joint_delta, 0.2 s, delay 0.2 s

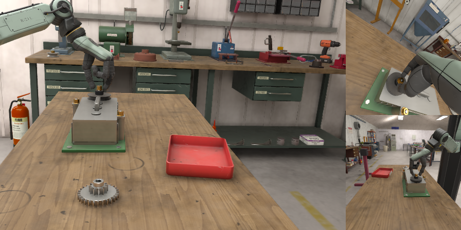R joints 32 7 101 -27 -82 46, 477 -345 137, 0 0 -100, 16 -99 0, 12, tips 19 34 148, 21 79 150, 8 52 89, -13 48 80. Torso joints 833. Base. Camera -639 -775 364, 95 15 -26, 17 -98 6

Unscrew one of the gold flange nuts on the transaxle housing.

R453590379395317834501t500501500i500499500m500500500r500500500 B500500500
